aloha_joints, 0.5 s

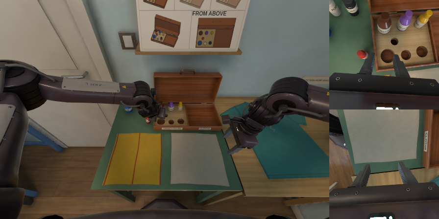R joints 129 72 -132 127 -72 11 56, 374 -271 948, 1 14 -99, 100 -5 0, 64. L joints 100 24 -115 101 -54 -24 153, 563 39 911, 52 -11 -84, -19 -98 0, 41. Torso joints 724. Base. Head 0 48. Camera 135 -2 1433, 67 0 -75, 0 -100 0
[1.748, 0.417, -2.003, 1.771, -0.936, -0.425, 2.671, 0.37, 2.244, 1.250, -2.304, 2.219, -1.265, 0.186, 0.969, 0.58, 0.724, 0.000, 0.000, 0.000, 0.000, 0.838]

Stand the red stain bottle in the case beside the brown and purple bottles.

[1.768, 0.589, -2.064, 1.853, -0.886, -0.443, 2.605, 0.37, 2.242, 1.250, -2.306, 2.216, -1.263, 0.184, 0.966, 0.58, 0.724, 0.000, 0.000, 0.000, 0.000, 0.838]
